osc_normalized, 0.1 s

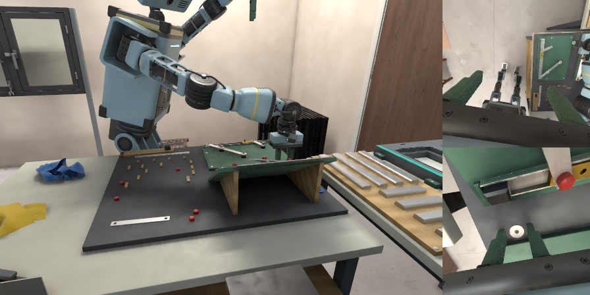R 601 -368 27, 0 0 -100, -97 -26 0, 35. L 483 16 556, 0 0 -100, 0 -100 0, 110. Base. Camera 419 -1247 445, -6 92 -38, 100 6 0

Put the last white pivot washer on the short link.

[0.000, 0.000, 0.000, 0.000, 0.000, 0.000, 1.00, 0.000, 0.000, 0.000, 0.000, 0.000, 0.000, -1.00, 0.000, 0.000, 0.000]
